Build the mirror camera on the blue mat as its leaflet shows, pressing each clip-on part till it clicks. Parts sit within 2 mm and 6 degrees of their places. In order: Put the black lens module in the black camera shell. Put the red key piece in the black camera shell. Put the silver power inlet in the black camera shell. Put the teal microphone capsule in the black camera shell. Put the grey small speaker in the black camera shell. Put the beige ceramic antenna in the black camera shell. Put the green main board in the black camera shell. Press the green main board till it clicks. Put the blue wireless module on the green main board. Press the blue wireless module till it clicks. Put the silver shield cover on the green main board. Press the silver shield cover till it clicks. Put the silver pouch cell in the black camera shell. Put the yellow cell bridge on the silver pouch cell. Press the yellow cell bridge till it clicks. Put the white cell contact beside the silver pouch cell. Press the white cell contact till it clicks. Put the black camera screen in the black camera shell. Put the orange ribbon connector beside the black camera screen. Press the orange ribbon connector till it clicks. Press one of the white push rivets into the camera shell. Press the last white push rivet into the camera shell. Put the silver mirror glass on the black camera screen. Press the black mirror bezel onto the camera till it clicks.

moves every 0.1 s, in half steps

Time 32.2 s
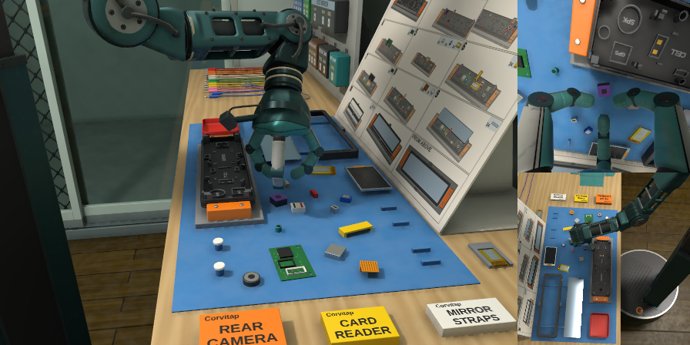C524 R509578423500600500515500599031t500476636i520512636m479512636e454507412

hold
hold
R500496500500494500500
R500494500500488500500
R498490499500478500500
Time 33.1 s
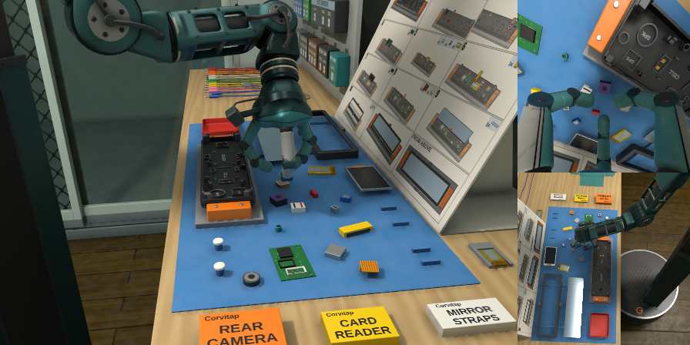C524 R509574424500600500480500598031t500476636i520512636m479512636e447510410

R497498501500440500500
R497500501500438500500
R497500501500438500500
R497500501501440498500
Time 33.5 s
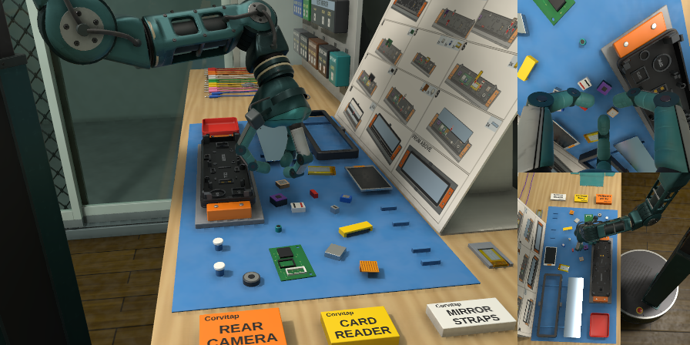C524 R508574424500600499438500578031t500476636i520512636m479512636e439512406

R497500501501440498500
R498500499500440500500
R498500499500440500500
R497500501501446498500
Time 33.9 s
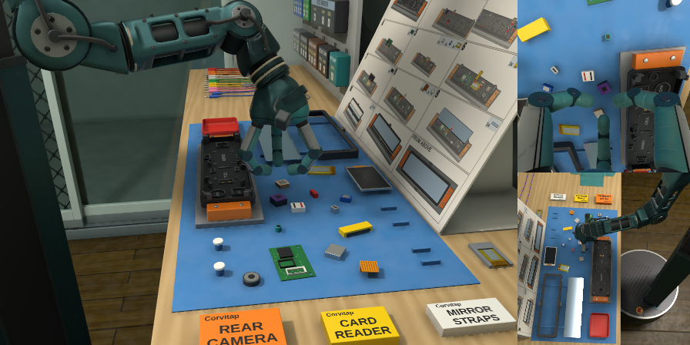C524 R508574424500600499412500548031t500476636i520512636m479512636e432513402

R497500501501452498500
R498500499500458500500
R498500499500464500500
R498510499500474500500
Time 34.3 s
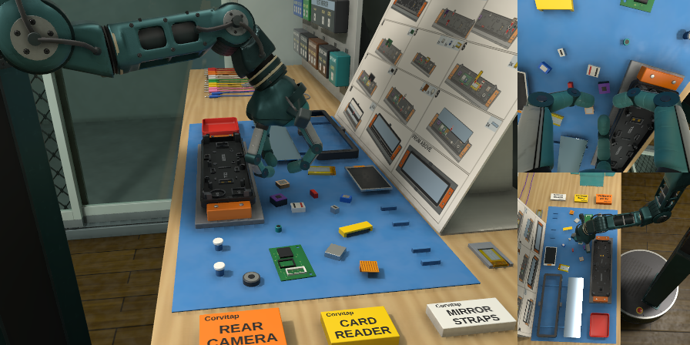C524 R507574424501600500401501511031t500476636i520512636m479512636e429513400

R498518499500484500500
R498518499500492500500
R500514500
R500510500
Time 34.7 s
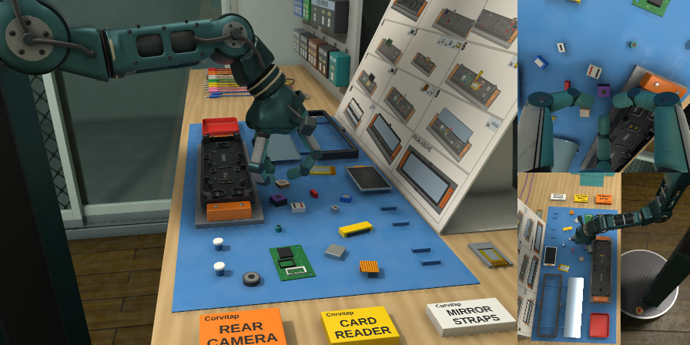C524 R507577424500600500400500503031t500476636i520512636m479512636e428513400

hold
hold
hold
R500506500
R500514500
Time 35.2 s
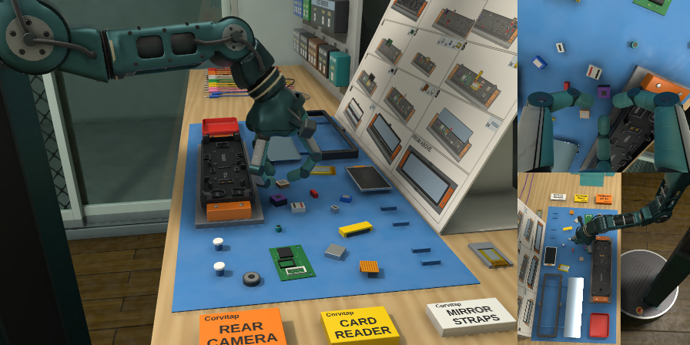C524 R507578424501600500400501503031t500476636i520512636m479512636e428513400

R499522502
R499528502502500501500
R500528500
R498522499
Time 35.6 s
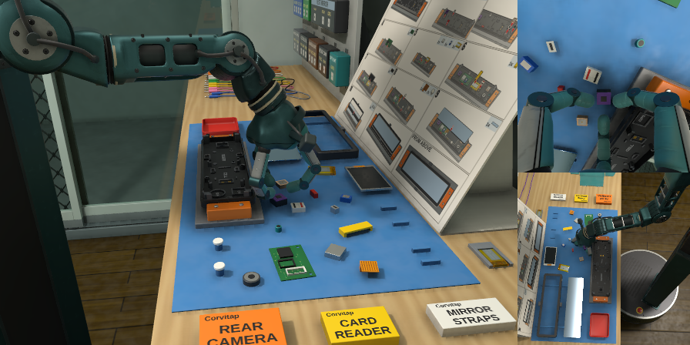C524 R507584424500600500400500503031t500476636i520512636m479512636e429513400

R500514500
R500508500
R500504500
hold
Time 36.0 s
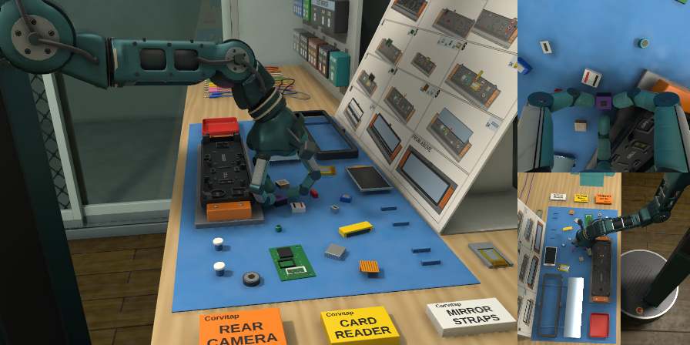C524 R507586424500600500400500503031t500476636i520512636m479512636e429513400

hold
Rt500504500i498499500m502499500
Rt500506500i493496500m507496500
Ri492495500m509495500
Rt500499500i500500501m504498500
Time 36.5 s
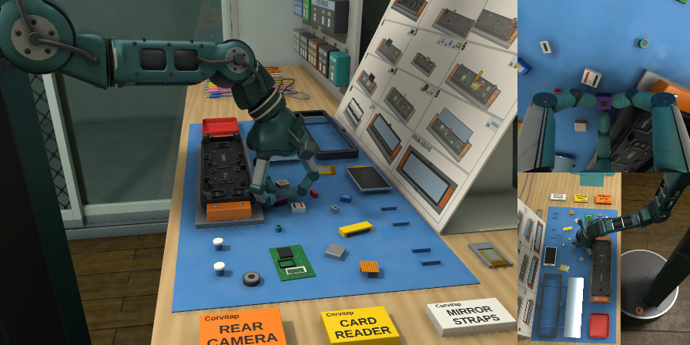C524 R507586424500600500400500503024t500479637i518511637m483510637e429513400

Rt500500499i498499499
Rt500503497i496498496m501499498
Rt500504498i494497496m503498497
R500492500
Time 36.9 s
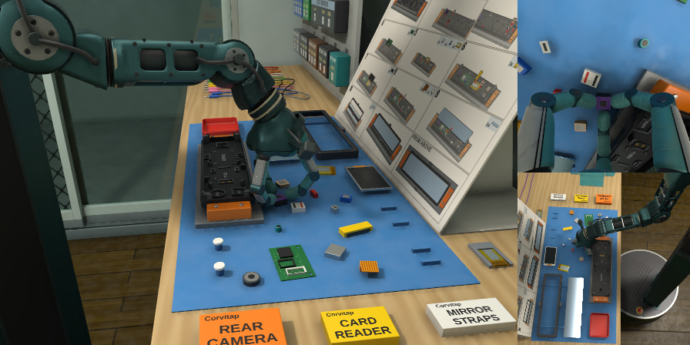C524 R507586424500600500400500503021t500479637i518510637m487508635e429513400

R500480500
R500466500
R499454502
R494444513500502500500
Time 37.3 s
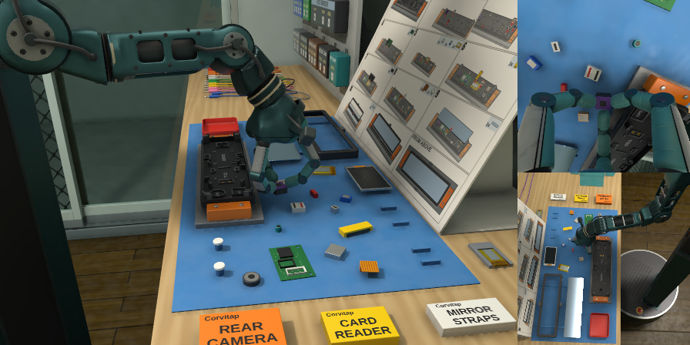C524 R507579424500600500400500503020t500479637i517510637m489507634e428513400

R485444528500506500500
R472464556499510502500
R460488579499516502500
R458498587500518500500
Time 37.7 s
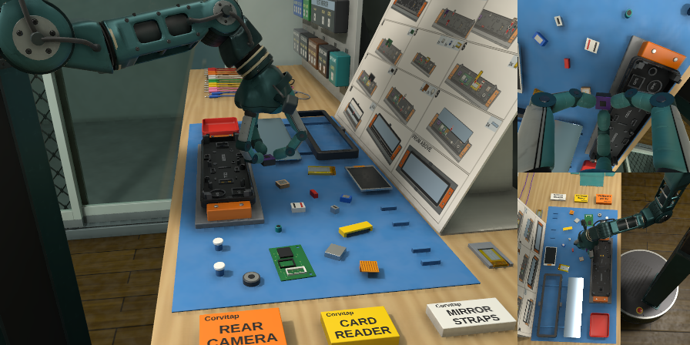C524 R501571435500600500401500511020t500479637i517510637m489507634e428513401

R455500587500518500500
R455502587500516500500
R457500588502516501500
R459500585501518503500
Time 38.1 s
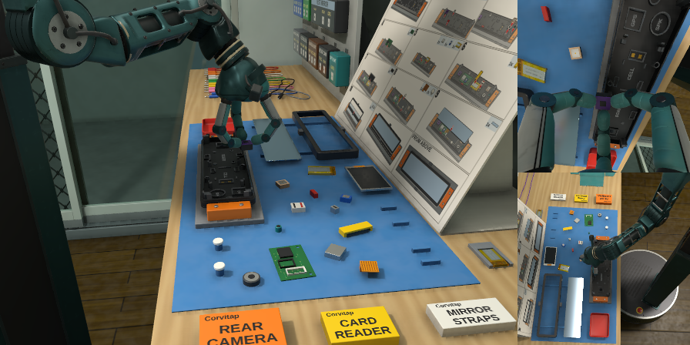C524 R491571455501600500403501524020t500479637i517510637m489507634e432512407

R459500581501516503500
R461500574502514501500
R466500566502514501500
R471502557501512503500
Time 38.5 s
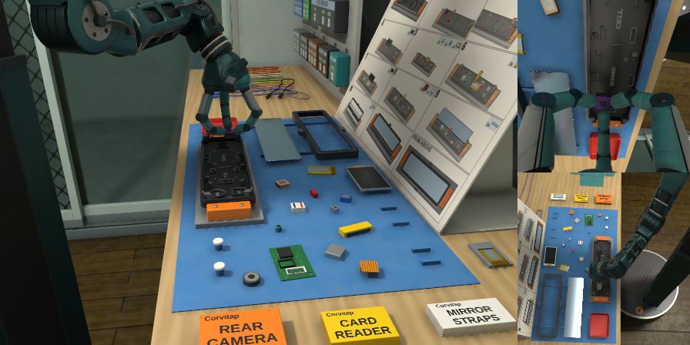C524 R483571471501600500406501535020t500479637i517510637m489507634e436510419

R476506546499508502500
R485514531500506500500
R493522515
R497522505
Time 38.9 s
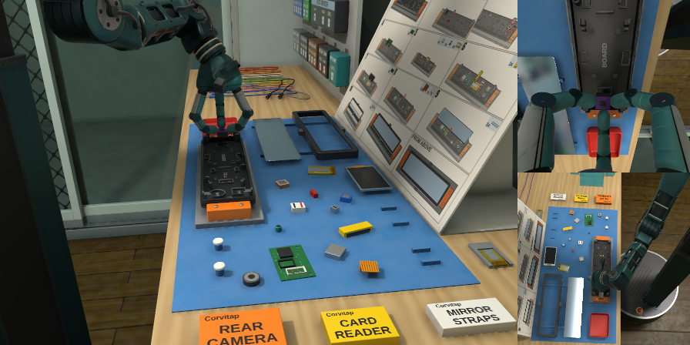C524 R479574479500600499408501540020t500479637i517510637m489507634e437508426

R499514502
R500506500
R500502500
hold
Ri495496497
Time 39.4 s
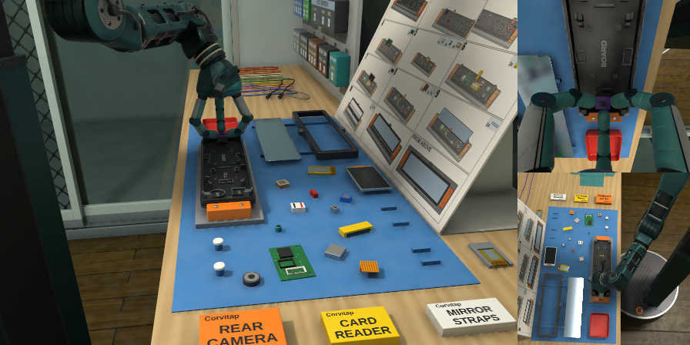C524 R479576479500600500408500540020t500479637i517510637m489507634e437508426

Ri495496497
R498504499498498499500i495496497
R498510499497494498500i495496497
R498514499i495496497
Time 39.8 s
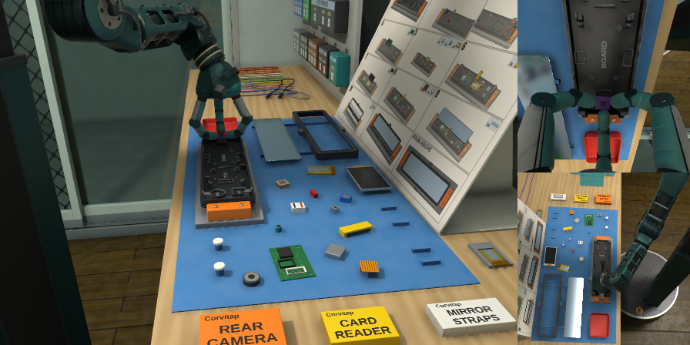C524 R479578479501600499407502538020t500479637i517510637m489507634e437508426

R498516499i496496497
R500512500i496496497
R500508500i495496497
R500506500i495495497
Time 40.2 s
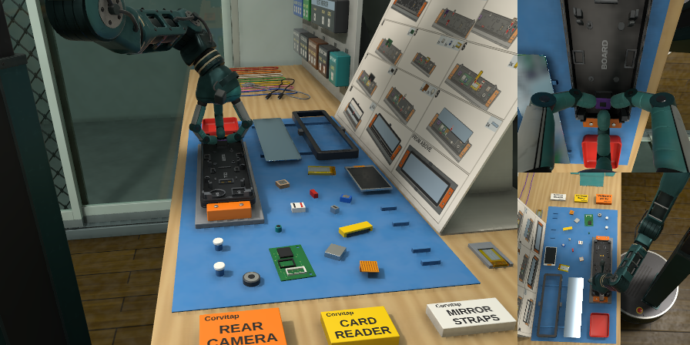C524 R479580479501600498407502537020t500479637i518510637m489507634e437507427

R499504502i495495497
Ri495495497
Ri495495497
Ri495495497
Ri495495497
Rt500503498i497496498
Rt500501499i499499499
R500500500t500499500i501500500
Rt500498500i501501500m499501500
R500498500i502501500m498501500
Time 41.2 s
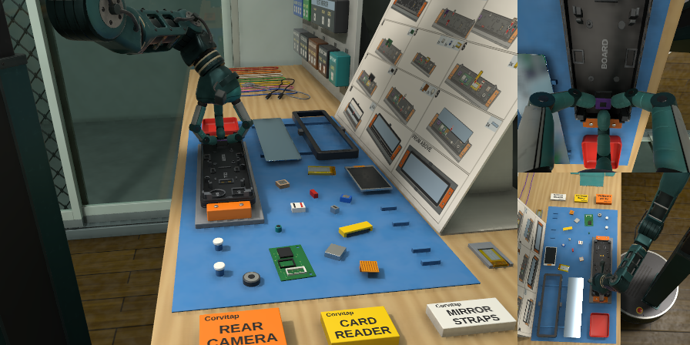C524 R479580479501600498407502537021t500478637i518510637m489507634e437507427

R500496500t500497500i503502500m497502500
R500490500t500496500i504502500m493504501
R500482500t500498500m492505502
R500476500m493504502
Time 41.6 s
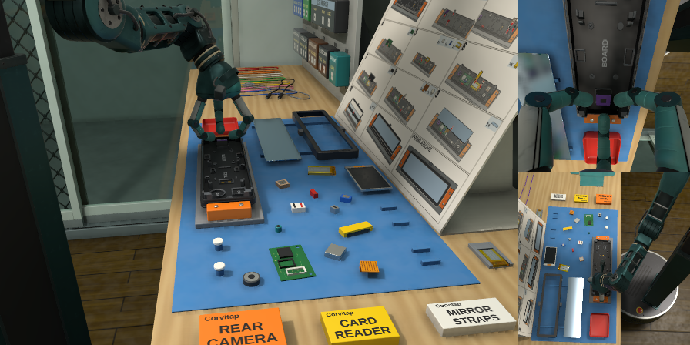C524 R479577479501600498407502537032t500474637i522513637m481511635e437508427

R498476499
R500478500m498501501
R500484500
R500490500
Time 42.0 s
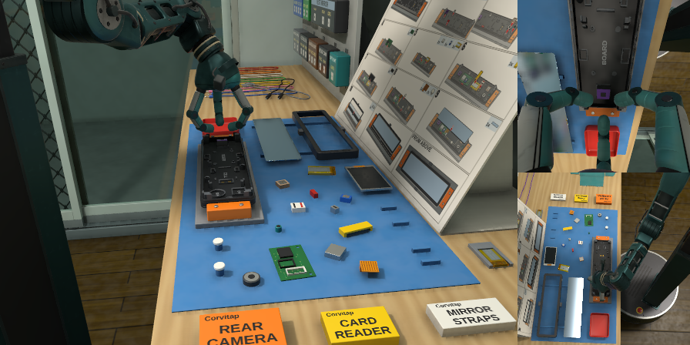C524 R478573479501600499407502537034t500474637i522513637m479512636e437508426

hold
hold
hold
R502502497t500506500i495497500m504498501
R503504492502500501500
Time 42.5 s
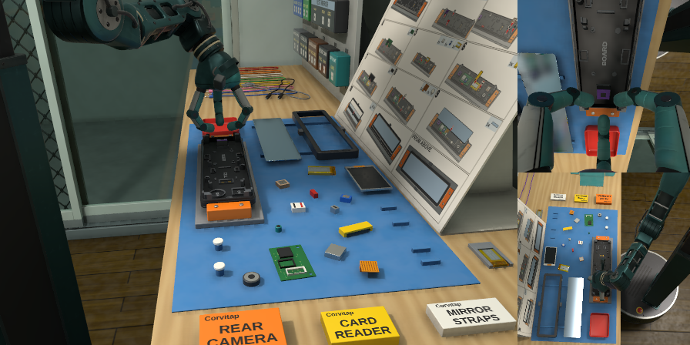C524 R479573479501600498407502537030t500477637i520512637m480512637e437508426

R504504490m504498500
R503504492503500502500t500503500i495497500m505497500
R502506497t500503500i495497500m505497500
R501508498t500503500i495497500m505497500
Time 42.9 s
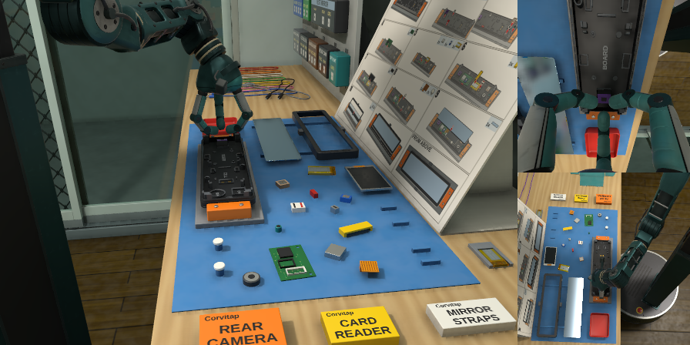C524 R479574477500600500407500537018t500482637i514508637m486508637e436509424

R500510500t500504500i495497500m505497500
R500510500t500504500i495497500m505497500
R500508500t500505499i495497499m505497499
R500508500t500505499i495497499m505497499
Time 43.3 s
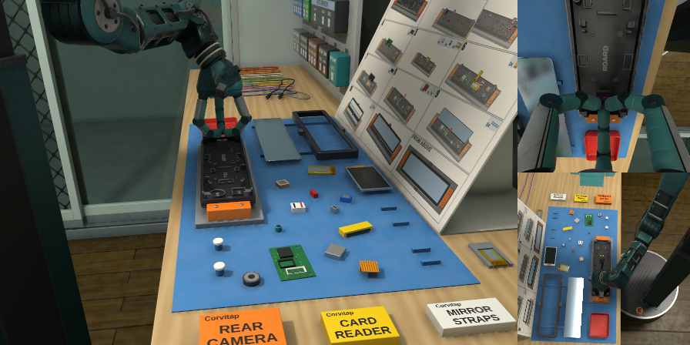C524 R479576477500600500407500537005t500487636i509505637m491505637e437508424

R500510500t500505500i495497500m505497500
R500510500t500504500i496498500
R500508500t500504500m504498499
R500506500t500505500
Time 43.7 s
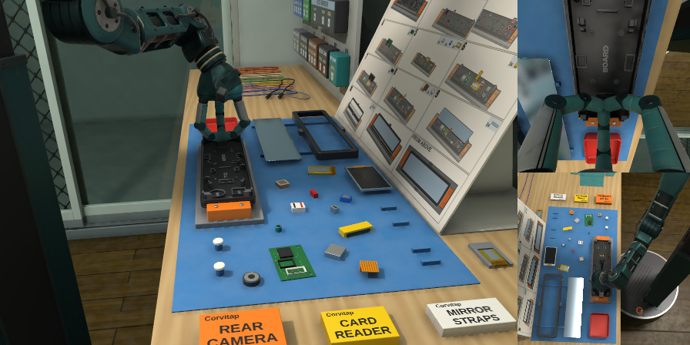C524 R479578478500600500407500537000t500491637i507504638m493504638e437508424

R498508499t500502498i495497496m505497496
R498510499t500502498i494497496
R500508500m506497496
R501502503
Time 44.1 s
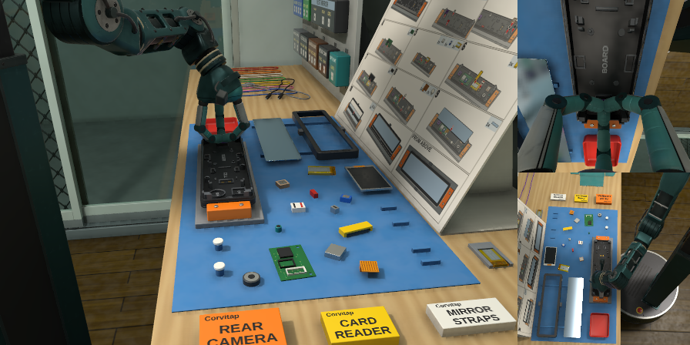C524 R479579478500600500407500537000t500492637i506504637m493504638e437508424

R500502504
Rm505497497
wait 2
Rm504498497
Ri496497497
hold
R500504500
hold
R500502500i496498497
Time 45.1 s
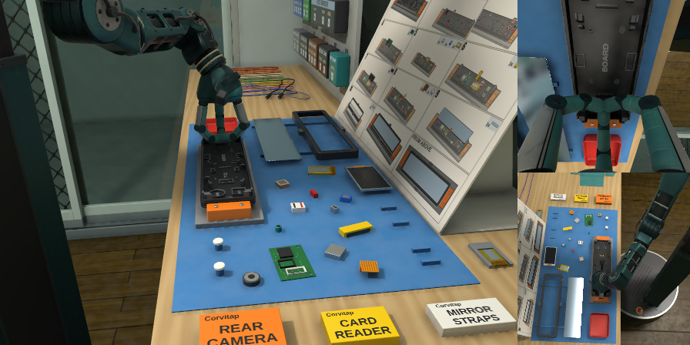C524 R479579478500600500407500537000t500492636i506504637m494504637e437508425

R500500500t500501499m503498497
R500492500t500498499i500500498m499500498
R500480500t500492500i508504499m492504499
R500472500t500488500i512507499m488507499
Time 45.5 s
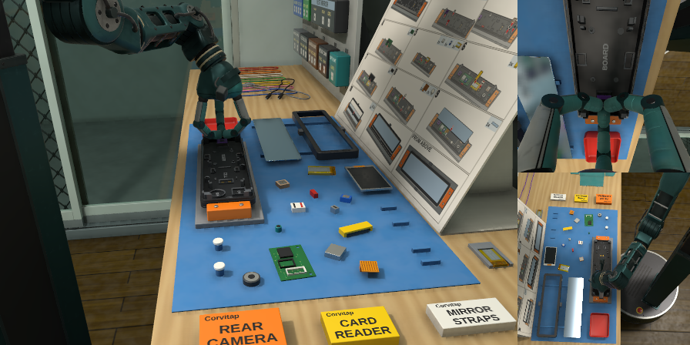C524 R479577478500600500407500537003t500489636i508505636m492505636e437508425

R500468500i511506501
R500476500
R500486500
R500494500
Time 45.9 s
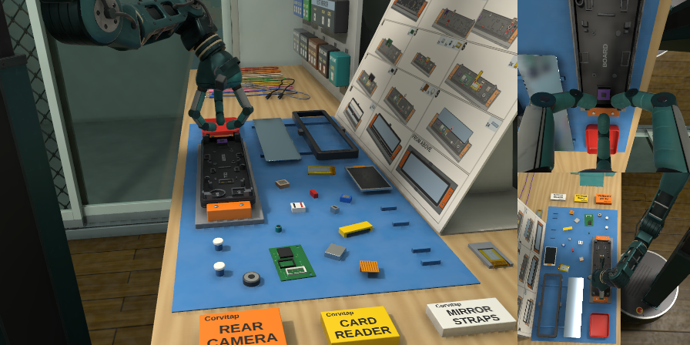C524 R479572478500600500407500537026t500479636i518511637m481511636e436508424

Rm500500501
hold
Ri499499499m501499500
Rt500503501i497498500m503498500
R506500494t500501500i498499499m502499499
R513500487500498500500t500503498i495497497m505497497
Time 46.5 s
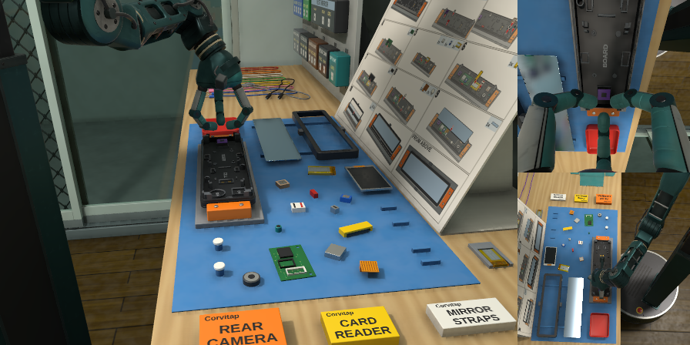C524 R479572478500600500407500537023t500481637i517510636m483510637e437509424

R521502478t500500499i499500499m501499499
R530502467500496500500t500502499i497498498m504498498
R542502455500494500500t500500502i501501502m499500502
R551504445500494500500t500501500i499499500m501499500
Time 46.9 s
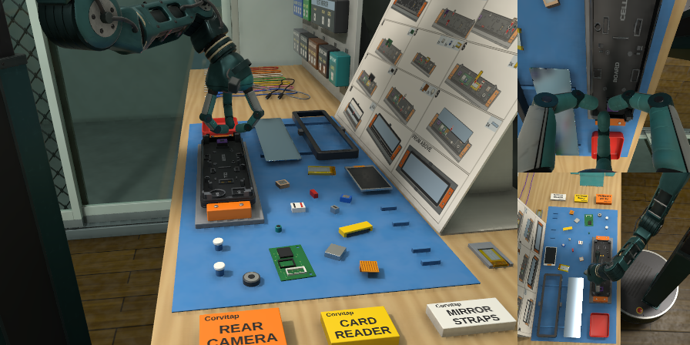C524 R486572471499600500406500534017t500482635i514508635m486508635e437510419

R559504436500494500500t500500501i501501502m498501502
R564506431498494499500m499501501
R564506431499494497500
R564506431501494498500
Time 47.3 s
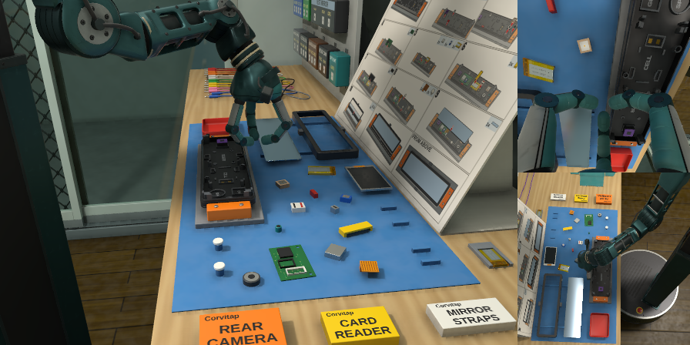C524 R500573456499600500405499530019t500482636i515509636m485509637e438511413

R562510430501492498500
R559512436498492499500
R553512441498494499500
R549510448499496497500
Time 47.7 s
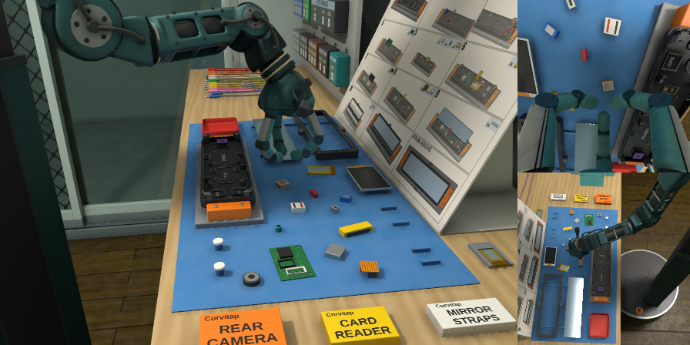C524 R513576442499600500403499524019t500482636i515509636m485509637e441511409

R542510455499496497500
R534508465500496500500
R528506470
R522504476499498497500
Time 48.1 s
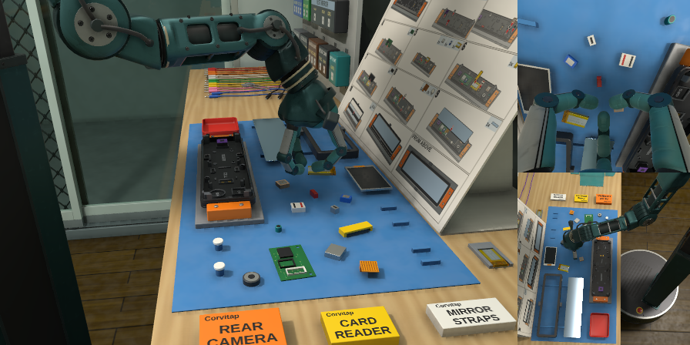C524 R521578433499600500402499522019t500482636i515509636m485509637e445510408

R515504483
R508502491500498500500
R505500496
hold
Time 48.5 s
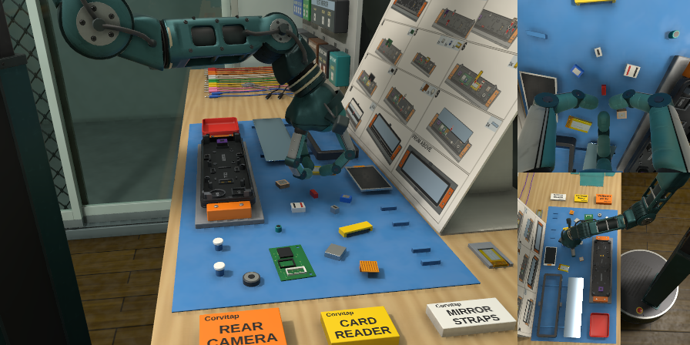C524 R523578431500600500402500520019t500482636i515509636m485509637e446510408

hold
R498506499
R498514499500496500500
R498524499500494500500
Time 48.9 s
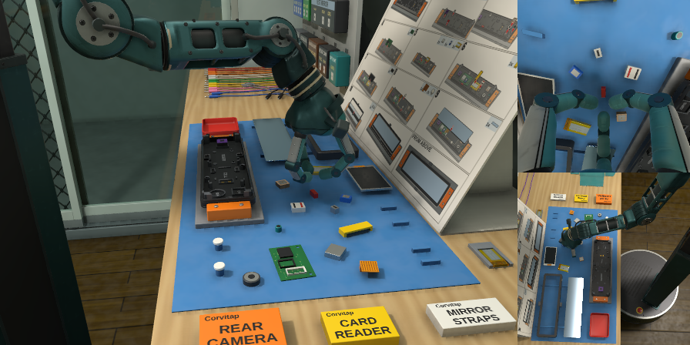C524 R523580430500600500402500519019t500482636i515509636m485509637e446510408

R500528500500494500500
R500526500500496500500
R500522500
R500516500
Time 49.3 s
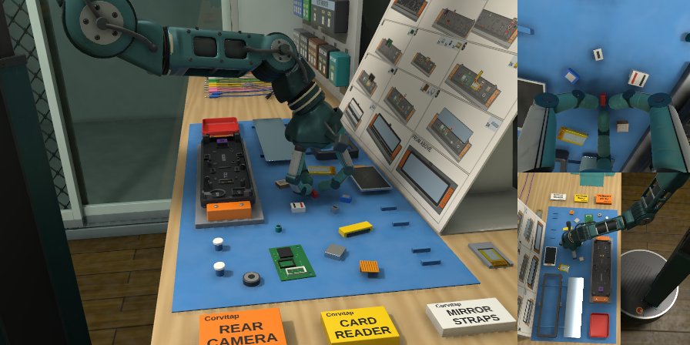C524 R523586430500600500401500516019t500482636i515509636m485509637e447510408

R502508501
R500504500
hold
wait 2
Rt500505500i496497500m504497500
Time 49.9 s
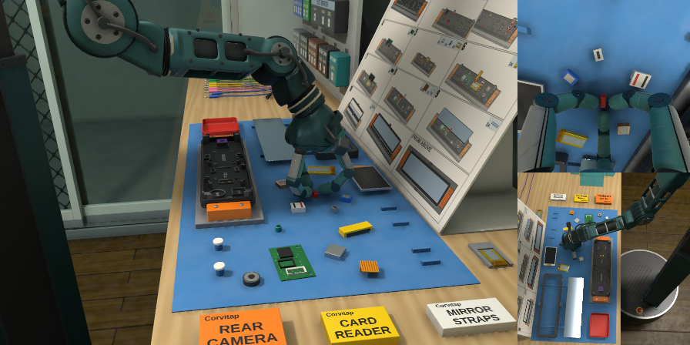C524 R523587430500600500401500516019t500482636i515509636m485509637e448510408

hold
Rt500505500i495497500m505497500
Rt500500499i498499499m502499499
Rt500502498i496498497m504498497
